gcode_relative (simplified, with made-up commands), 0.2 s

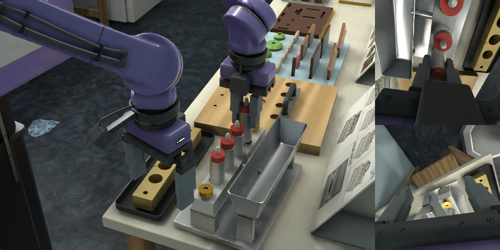R 517 -75 195, 0 0 -100, -99 16 0, 94. L 508 221 146, 0 0 -100, -99 -11 0, 27. Base. Camera 901 -550 724, -47 68 -57, 83 55 -3

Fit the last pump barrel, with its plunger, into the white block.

T2 G91 G1 X0.0 Y-0.9 Z-4.7 A0.0 B0.0 C0.0 S0.0
